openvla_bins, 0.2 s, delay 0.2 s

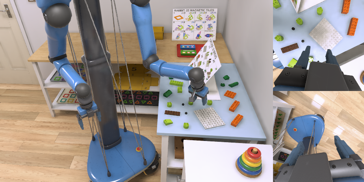R -254 175 1270, 5 80 60, -83 37 -42, 94. L 354 52 1284, 28 58 76, 74 37 -56, 50. Base. Camera 1756, -5 -80 -60

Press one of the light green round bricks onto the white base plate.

128 128 128 128 128 128 255 128 125 163 114 109 126 134 128 128 128
